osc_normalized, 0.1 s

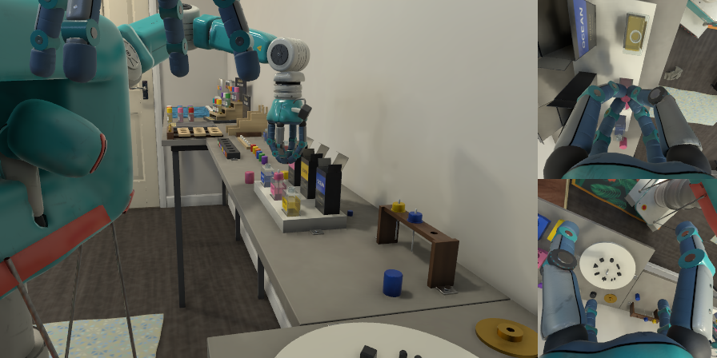R 294 -140 324, 0 0 -100, 0 100 0, 126, tips 0 -73 123, 72 0 123, 0 72 123, -72 0 123. L 327 481 133, 0 -1 -100, -27 -96 1, 7, tips 0 8 123, 11 0 123, 0 -12 124, -10 0 123. Base. Camera 424 -423 321, -14 96 -25, 99 15 1

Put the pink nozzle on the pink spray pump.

[0.000, 0.000, 0.000, 0.000, 0.000, 0.000, -1.00, 0.000, 0.000, 0.000, 0.000, 0.000, 0.000, 0.000, 0.000, 0.000, 0.000, 0.000, 0.000, -0.031, 0.071, 0.007, 0.011, -0.005, 0.047, 1.00, 0.000, 0.000, 0.000, 0.000, 0.000, 0.000, 0.000, 0.000, 0.000, 0.000, 0.000, 0.000, 0.000, 0.000, 0.000]
